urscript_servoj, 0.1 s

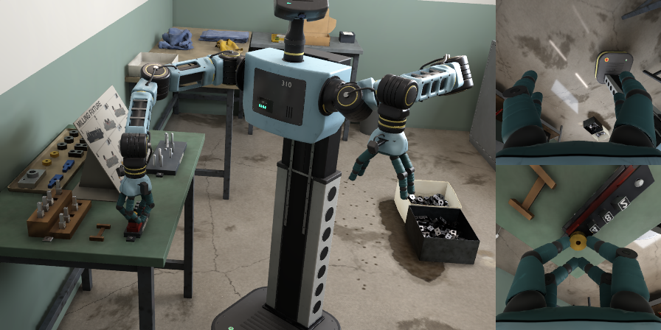R joints 89 23 -109 67 -84 71 50, 564 -139 69, 0 0 -100, -99 11 0, 17, tips 18 -17 130, 19 17 130, -19 4 130, -19 -5 130. L joints 33 120 -26 111 -63 91 -84, 329 473 318, 0 0 -100, 0 -100 0, 112, tips 19 66 131, 19 -66 131, -19 -66 131, -19 66 131. Torso joints 762. Base. Camera 1428 949 867, -71 -57 -41, -64 76 5
servoj([1.5467, 0.4009, -1.9073, 1.1758, -1.4581, 1.2399, 0.8740]) # right
rq_move(215) # right
set_thumb([0.018, -0.017, 0.130]) # right
set_index([0.019, 0.017, 0.130]) # right
set_middle([-0.019, 0.004, 0.130]) # right
set_ring([-0.019, -0.005, 0.130]) # right
servoj([0.5768, 2.1026, -0.4486, 1.9378, -1.0918, 1.5841, -1.4667]) # left
rq_move(0) # left
set_thumb([0.019, 0.066, 0.131]) # left
set_index([0.019, -0.066, 0.131]) # left
set_middle([-0.019, -0.066, 0.131]) # left
set_ring([-0.019, 0.066, 0.131]) # left
set_torso([0.762])
set_base([0.000, 0.000, 0.0000])

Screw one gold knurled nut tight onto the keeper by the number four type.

servoj([1.5491, 0.3996, -1.9073, 1.1717, -1.4549, 1.2437, 0.9313]) # right
rq_move(250) # right
set_thumb([0.018, 0.008, 0.118]) # right
set_index([0.019, -0.019, 0.108]) # right
set_middle([-0.019, -0.030, 0.103]) # right
set_ring([-0.019, 0.028, 0.104]) # right
servoj([0.5785, 2.1035, -0.4504, 1.9387, -1.0914, 1.5835, -1.4672]) # left
